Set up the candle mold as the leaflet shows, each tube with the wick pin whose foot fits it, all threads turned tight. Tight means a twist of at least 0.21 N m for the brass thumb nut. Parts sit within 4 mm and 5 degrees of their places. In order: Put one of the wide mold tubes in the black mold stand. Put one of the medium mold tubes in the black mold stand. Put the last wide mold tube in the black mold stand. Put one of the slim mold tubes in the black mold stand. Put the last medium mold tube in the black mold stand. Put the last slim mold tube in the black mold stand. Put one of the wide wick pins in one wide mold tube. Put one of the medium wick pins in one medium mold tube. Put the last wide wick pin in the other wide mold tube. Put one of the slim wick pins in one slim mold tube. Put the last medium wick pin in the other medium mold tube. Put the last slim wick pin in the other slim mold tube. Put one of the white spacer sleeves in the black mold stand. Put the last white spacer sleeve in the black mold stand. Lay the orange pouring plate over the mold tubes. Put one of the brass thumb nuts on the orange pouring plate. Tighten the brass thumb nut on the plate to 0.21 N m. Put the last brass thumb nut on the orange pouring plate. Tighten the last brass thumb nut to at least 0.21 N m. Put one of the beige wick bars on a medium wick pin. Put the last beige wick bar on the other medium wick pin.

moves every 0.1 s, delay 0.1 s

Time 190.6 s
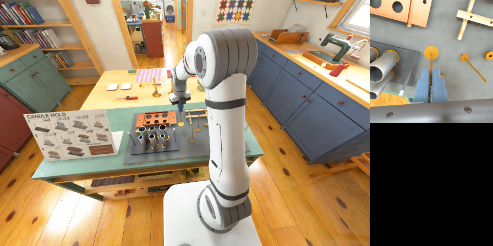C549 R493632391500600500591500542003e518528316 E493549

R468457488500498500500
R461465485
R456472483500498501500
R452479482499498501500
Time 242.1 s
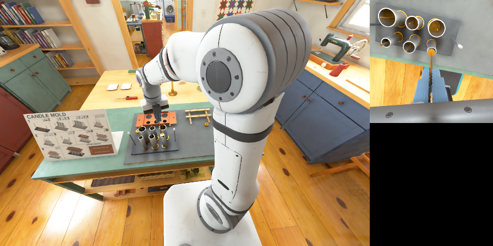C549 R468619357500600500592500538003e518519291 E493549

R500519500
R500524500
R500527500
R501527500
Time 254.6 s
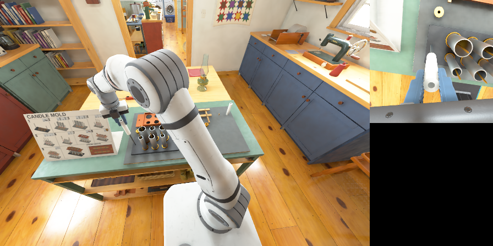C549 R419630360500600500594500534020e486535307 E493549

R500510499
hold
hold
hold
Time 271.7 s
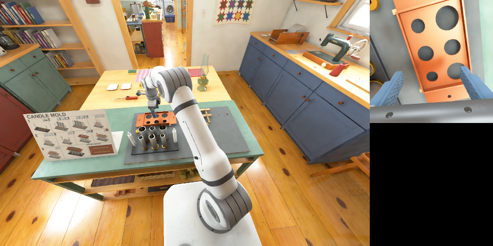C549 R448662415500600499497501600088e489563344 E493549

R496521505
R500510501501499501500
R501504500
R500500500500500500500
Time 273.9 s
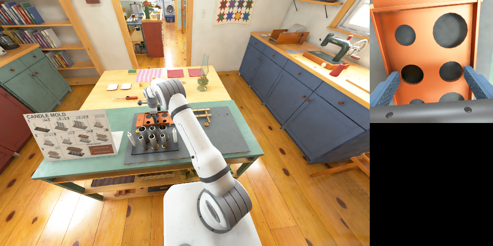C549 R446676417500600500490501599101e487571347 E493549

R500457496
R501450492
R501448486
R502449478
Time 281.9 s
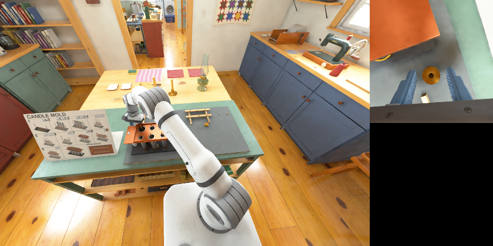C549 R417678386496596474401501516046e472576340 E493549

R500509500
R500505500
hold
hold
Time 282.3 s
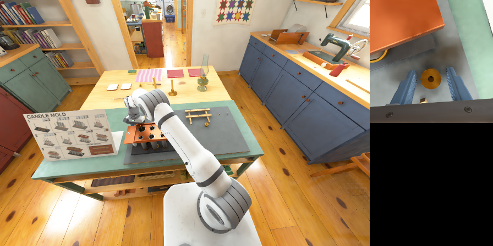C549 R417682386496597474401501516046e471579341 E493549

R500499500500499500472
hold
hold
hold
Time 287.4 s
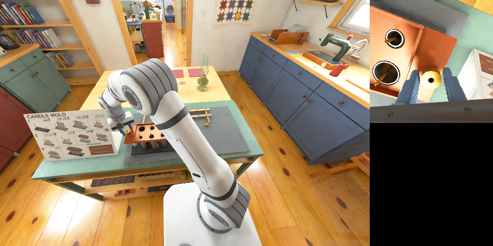C549 R419648360500600500415500448036e481541311 E493549

hold
R500500500
hold
hold
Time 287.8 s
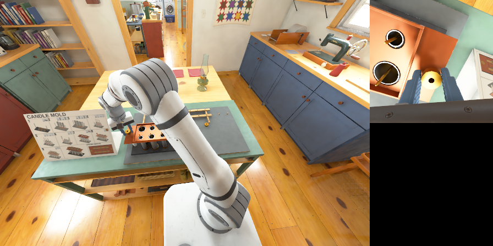C549 R419648360500600500415500448030e481541311 E493549

hold
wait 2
R500500500500524500500
R500500500500548501500
R500501500500559501500
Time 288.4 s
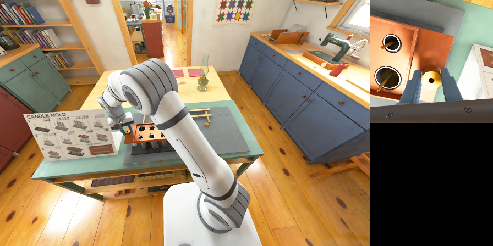C549 R419648360500600500405500467029e481541311 E493549

R500501500500559500500
R500501500500560500500
R501501500500560500500
R501501500500560500500
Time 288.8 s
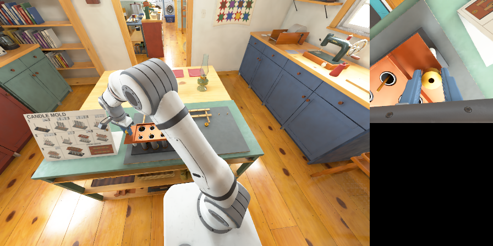C549 R419648360500600500419500559029e481541311 E493549

R501501500500559500500
R501501500500559500500
R501501500500560500500
R501501500500560500500
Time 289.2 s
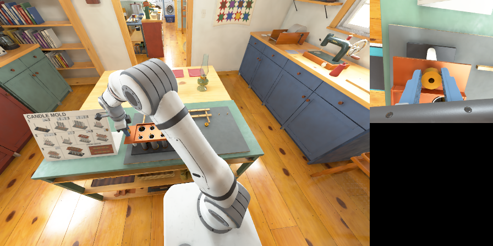C549 R419648360500600500491500600029e481541311 E493549

R501501500500560500500
R501501500500560500500
R501501499500560501500
R501501499500559500500
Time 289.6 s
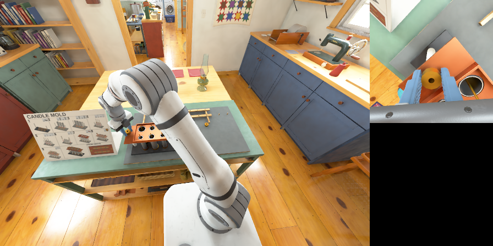C549 R419648360500600500569500572029e481541311 E493549

R501501499500559500500
R501501499500560500500
R501501499500560500500
R501501499500560500500
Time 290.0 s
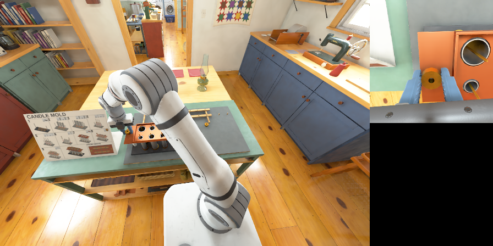C549 R419648360500600500600500495029e481541311 E493549

R500501499500559500500
R500501499500559501500
R500501499500560501500
R500501499500560500500
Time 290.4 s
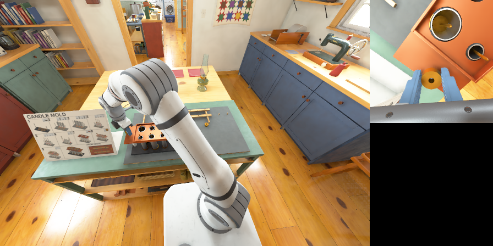C549 R419648360500600500562500421029e481541311 E493549

R500501499500560500500
R500501499500559501500
R500501499500557501500
R500501500500544500500
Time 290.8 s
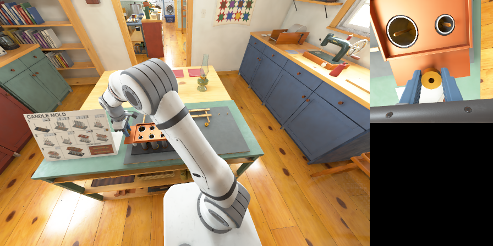C549 R419648360500600500483500402029e481541311 E493549

R500501500500529500500
R500501500500514500500
R500501500500505500500
hold
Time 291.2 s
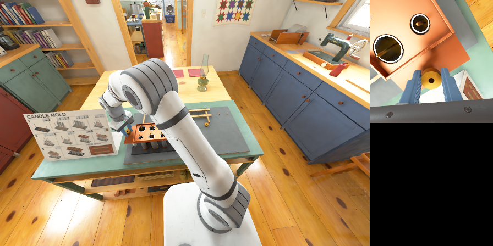C549 R419648360500600500457500410029e481541311 E493549

hold
R500501500500500500510
R500501500500500500507
hold
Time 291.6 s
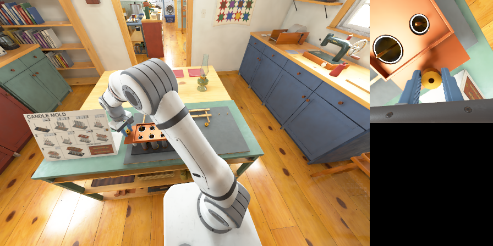C549 R419649360500600500456500410035e481541311 E493549

R500500500500499500500
R500499500500495500500
R500499500500475500500
R500499500500453500500
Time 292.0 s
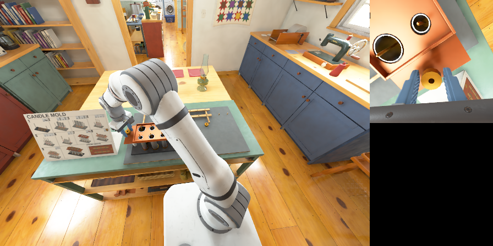C549 R419649360500600500470500405036e481541311 E493549

R500500500500441500500
R500500500500439500500
R500500500500439500500
R500500500500439500500
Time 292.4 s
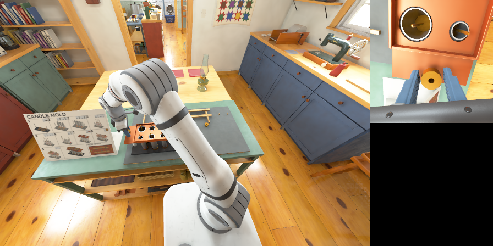C549 R419649360500600500552500415036e481541311 E493549

R500500500500438500500
R500500500500438500500
R500499499500439500500
R500499499500439500500
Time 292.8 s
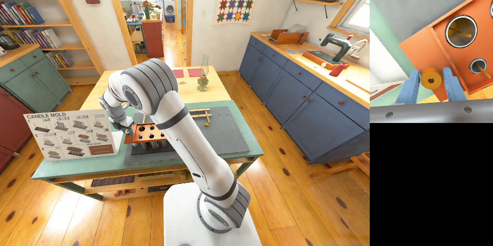C549 R419649360500600500597500475036e481541311 E493549

R500500500500438499500
R500500500500438499500
R500500500500439500500
R500499500500439500500
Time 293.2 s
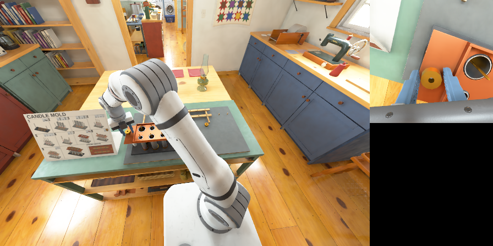C549 R419649360500600500581500559036e481541311 E493549

R500500500500438500500
R500500500500438500500
R500500500500439500500
R500499500500439500500
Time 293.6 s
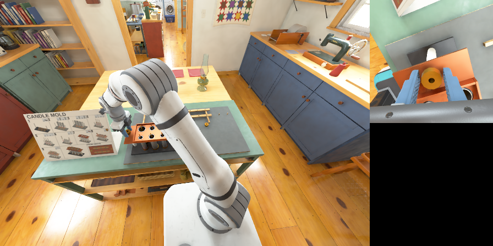C549 R419649360500600500495500600036e481541311 E493549

R500500500500438500500
R500500500500438500500
R501500500500439500500
R500499500500439500500
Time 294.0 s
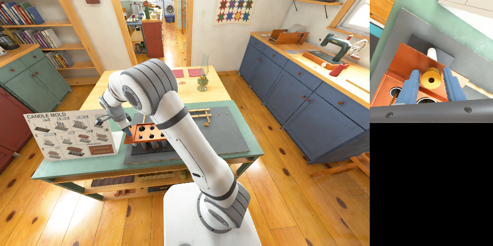C549 R419649360500600500426500568036e481541312 E493549

R500500500500438500500
R500500500500438500500
R500500500500439500500
R500499500500441501500
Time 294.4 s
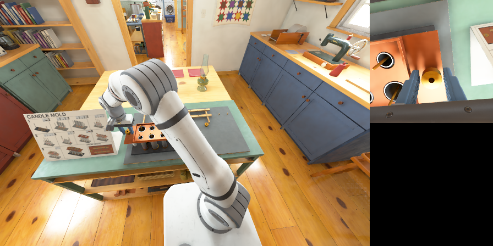C549 R419649360501600500403501476036e481541312 E493549

R500499500500454501500
R500500500500471500480
R500500499500486500500
R500500499500495500500
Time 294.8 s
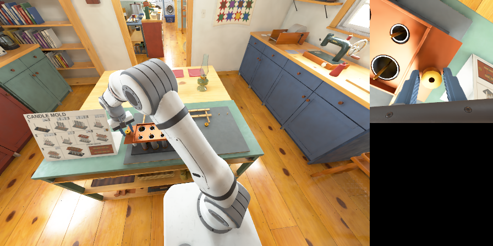C549 R419649360500600500425500434029e481541311 E493549

hold
R500499500500504500500
R500499500500525500500
R500500500500547500500
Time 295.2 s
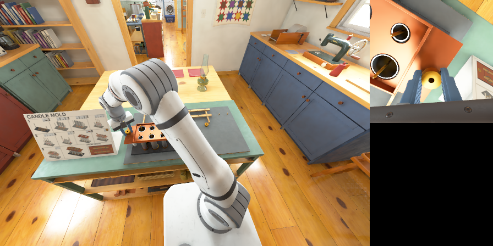C549 R419649360500600500422500437028e481541311 E493549

R500500500500559500500
R500500500500561500500
R500500500500561500500
R500500500500561500500
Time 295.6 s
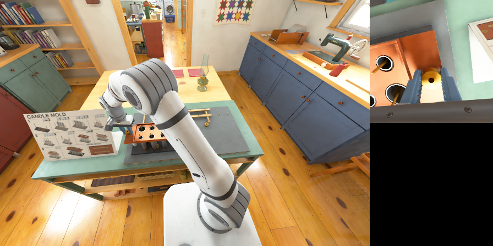C549 R419649360500600500403500525027e481541311 E493549

R500500500500562500500
R500500500500562500500
R500500500500562500500
R500500500500561500500
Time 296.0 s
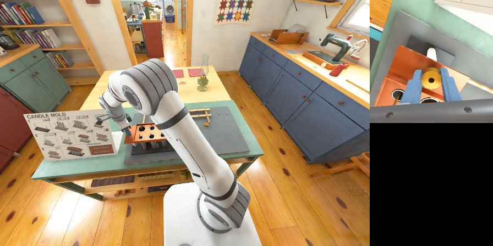C549 R419649360500600500458500591027e481541311 E493549

R500500500500561500500
R500500500500561500500
R500500500500562500500
R500500500500562500500
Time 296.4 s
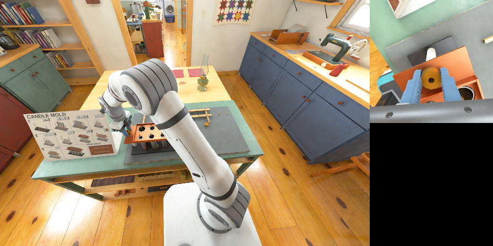C549 R419649360500600500533500594027e481541311 E493549

R500500500500562500500
R500500500500561500500
R500500500500561500500
R500500500500562500500
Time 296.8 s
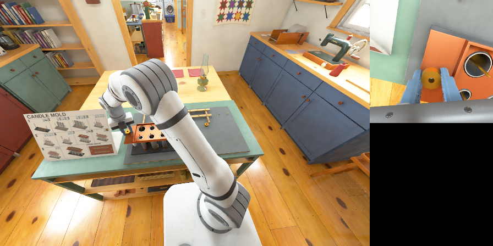C549 R419649360500600500597500524027e481541312 E493549

R500500500500562500500
R500500500500561500500
R500500500500561500500
R500500500500562500500
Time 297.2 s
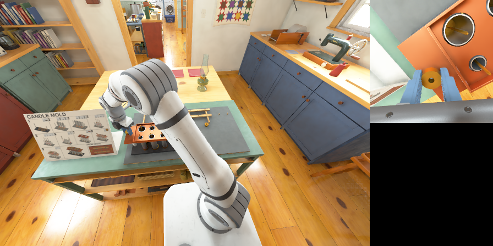C549 R419649360500600500586500450027e481541312 E493549

R500500500500562500500
R500500500500561500500
R500500500500561500500
R500500500500559500500
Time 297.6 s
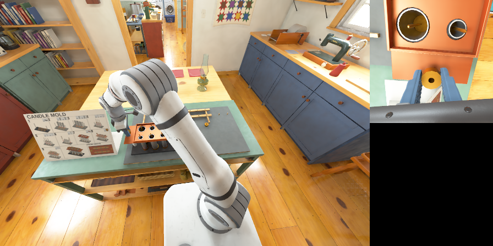C549 R419649360500600500516500401027e481541312 E493549

R500500500500546500500
R500500500500530500500
R500500500500515500500
hold
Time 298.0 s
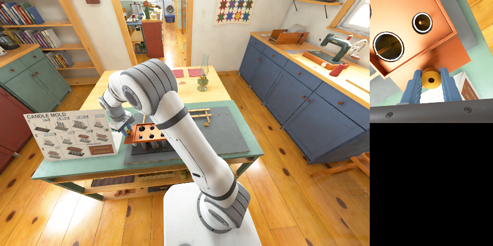C549 R419649360500600500458500409027e481541312 E493549

hold
R500500500500500500510
R500500500500500500509
hold
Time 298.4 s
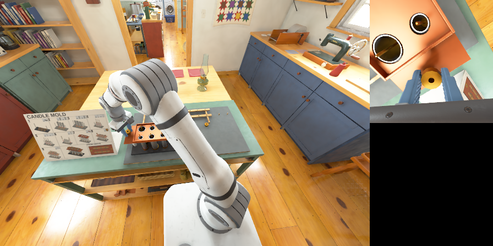C549 R419649360500600500457500410034e481541312 E493549

hold
R500500500500496500500
R500500500500475500500
R500500500500452500500
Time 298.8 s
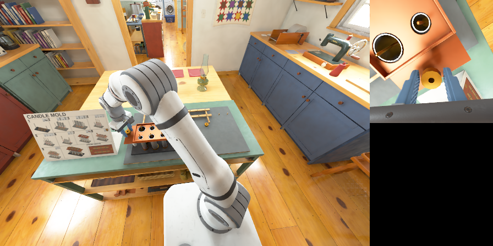C549 R419649360500600500462500407036e481541312 E493549

R500500499500440500500
R501500499500438500500
R501499500500438500500
R500499500500438500500
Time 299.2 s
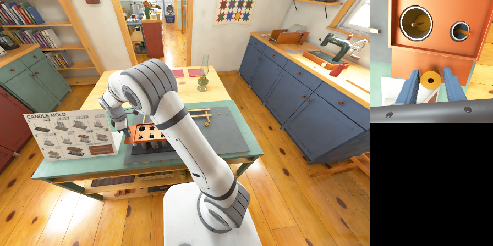C549 R419649360500600500554500416036e481541311 E493549

R500500500500438500500
R500500500500438500500
R500500500500438500500
R500499500500438500500
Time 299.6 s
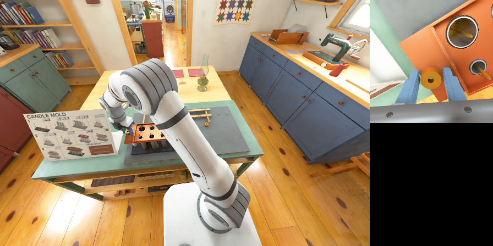C549 R419649360500600500599500489036e481541311 E493549

R500500500500438500500
R500500500500438500500
R500500500500438500500
R500499500500438500500
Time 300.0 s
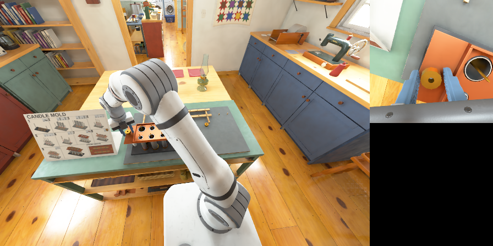C549 R419649360500600500571500570036e481541312 E493549

R500499500501438500500
R500500500501438500500
R500500499500438499500
R500500500500438499500
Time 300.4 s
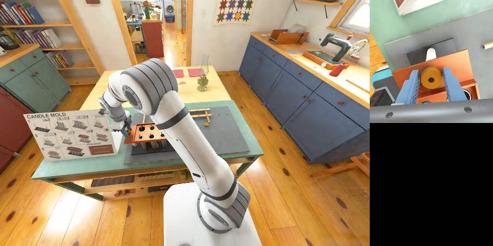C549 R419649360500600500490500600036e481541311 E493549

R500500500500438500500
R501500500500438500500
R501499500500438500500
R500499500500438500500
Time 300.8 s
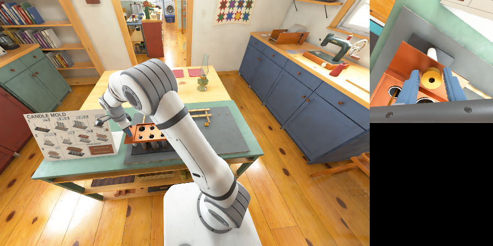C549 R419649360500600500423500564036e481541312 E493549

R500500500500438500500
R500500500500441500500
R500500500500454500500
R500499500500470500480
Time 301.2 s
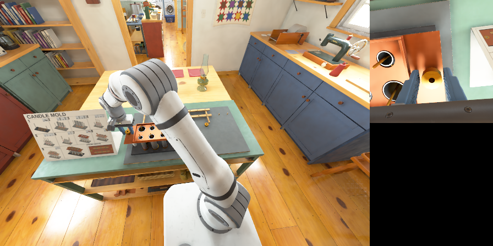C549 R419649360500600500402500478036e481541312 E493549

R500500500500485500500
hold
hold
hold
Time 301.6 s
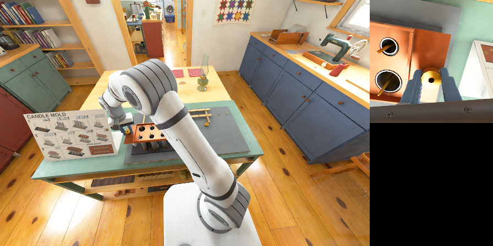C549 R419649360500600500406500466028e481541312 E493549

hold
R500500500500504500500
R500500500500523500500
R500500500500544500500
R500500500500555500500
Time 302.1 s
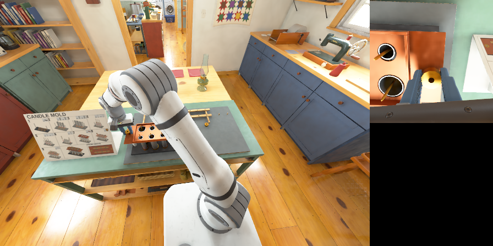C549 R419649360500600500401500486027e481541312 E493549

R500500500500557500500
R500500500500558500500
R500500500500558500500
R500500500500558500500
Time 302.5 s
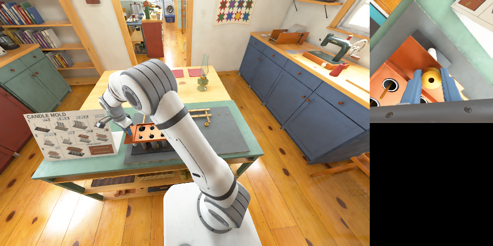C549 R419649360500600500423500563027e481541312 E493549

R500500500500557500500
R500500500500557500500
R500500500500558500500
R500500500500558500500
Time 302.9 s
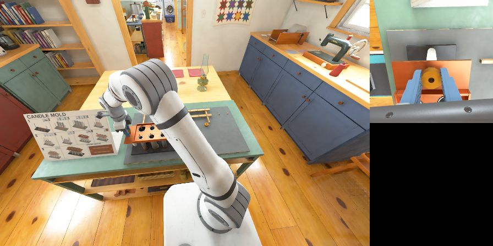C549 R419649360500600500504500600027e481541312 E493549

R501500500500558500500
R501500500500557500500
R501500500500557500500
R500500500500558500500
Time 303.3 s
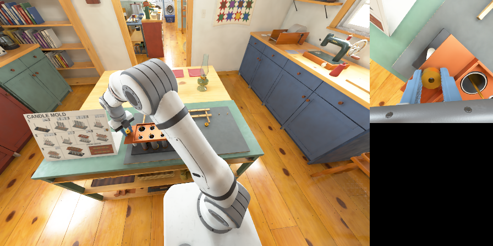C549 R419649360500600500569500572027e481541312 E493549

R500500500500558500500
R500500500500558500500
R500501500500557500500
R500501500500557500500
